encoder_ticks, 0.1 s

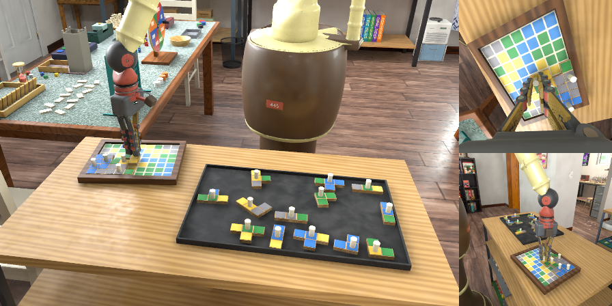R joints 29 44 28 77 1 32 59, 592 -303 56, 0 1 -100, 100 4 0, 11. Torso joints 383. Camera 1436 409 668, -78 -37 -51, -43 90 0
2374,2546,2364,2919,2058,2411,2714,11,383

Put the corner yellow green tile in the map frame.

2373,2552,2365,2914,2058,2408,2715,0,383
